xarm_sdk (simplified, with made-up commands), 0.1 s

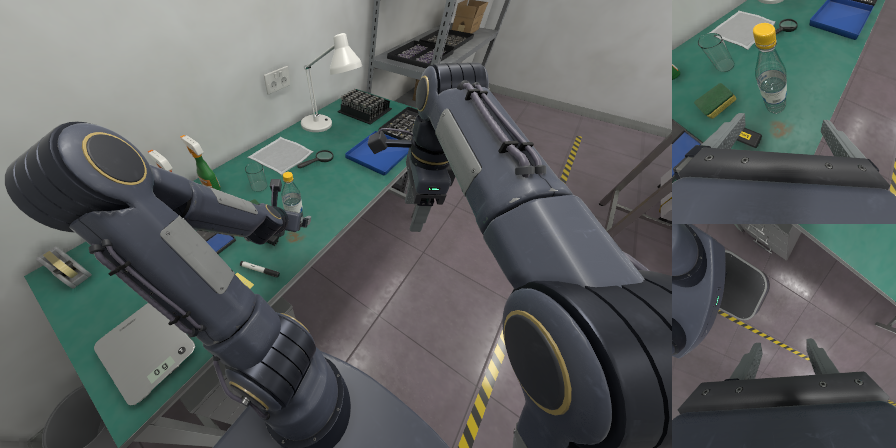R 406 156 370, 0 -1 -100, 81 58 -1, 64. L 367 498 160, 63 39 -67, 46 -88 -8, 110. Camera 33 51 744, 51 41 -75, 62 -78 0
right.set_servo_cartesian([406.4, 156.3, 369.7, -179.7, 0.3, 125.6])
right.set_gripper_position(492)
left.set_servo_cartesian([367.0, 497.7, 160.0, -173.5, -47.2, 23.0])
left.set_gripper_position(850)

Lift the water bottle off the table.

right.set_servo_cartesian([411.4, 178.0, 358.9, -180.1, 0.0, 117.1])
left.set_servo_cartesian([378.4, 519.3, 135.2, -174.5, -55.6, 27.8])
